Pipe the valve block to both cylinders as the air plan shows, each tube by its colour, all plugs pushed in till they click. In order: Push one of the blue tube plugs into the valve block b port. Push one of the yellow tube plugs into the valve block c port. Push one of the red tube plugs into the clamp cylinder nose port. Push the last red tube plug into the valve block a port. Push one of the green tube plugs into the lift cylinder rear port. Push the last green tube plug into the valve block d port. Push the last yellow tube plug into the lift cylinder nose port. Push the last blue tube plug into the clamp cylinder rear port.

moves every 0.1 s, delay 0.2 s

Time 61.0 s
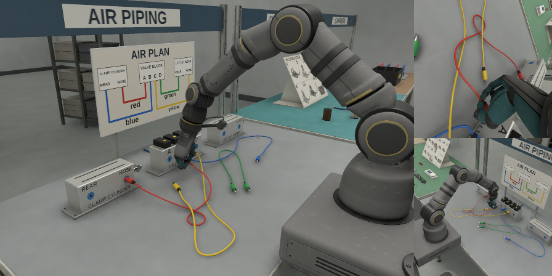C520 R485600464506585553444547432000t514530590i517545592m505538553e545503417

R493501506t501509496i501491495
Rt501506497i500494496
Rt501504498i501495497
Ri501495497
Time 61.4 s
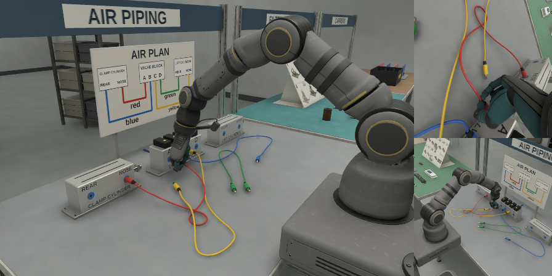C520 R482602467505584553447548430000t514530590i516545592m505538553e541508419

Rt501505498
hold
hold
R500500500501503502500
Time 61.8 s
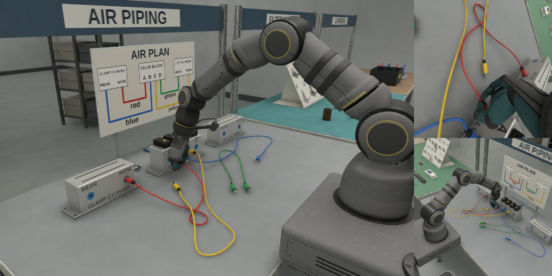C520 R481602467505584554447548430000t514530590i516546592m505538553e541508419

R500499501502506503500
R499499502
R498499502
R497500503
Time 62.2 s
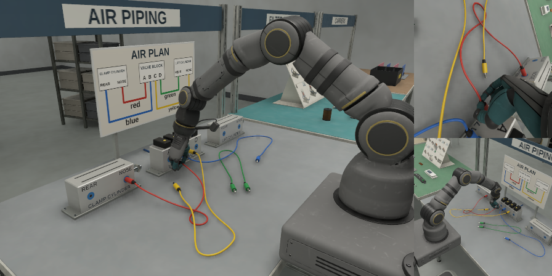C520 R481602467505584554445548431000t514530590i516546592m505538553e541508419

R495500504
R495500505
R494500505
R496500504
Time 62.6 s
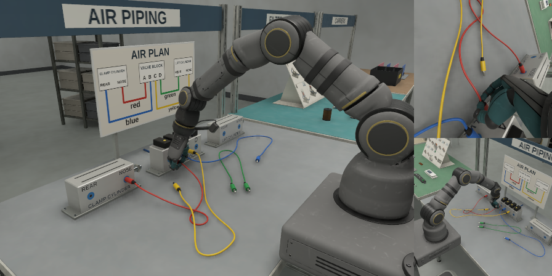C520 R480602468506583555442547434000t514530590i516546592m505538553e541508418

hold
Rt500506497i501494496
Rt501507497i502493496
Rt501508496i502492495
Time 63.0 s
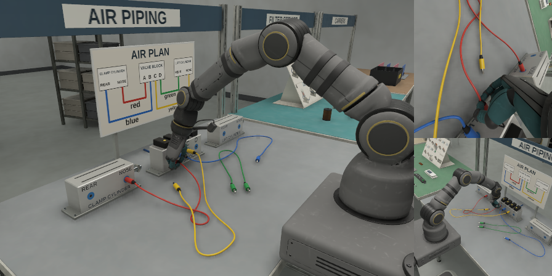C520 R479602469506583555442548434000t515530590i516546592m505538553e540509419

Rt501509496i502491495
R499499502t500510495i500490494
R497499503
R495500504
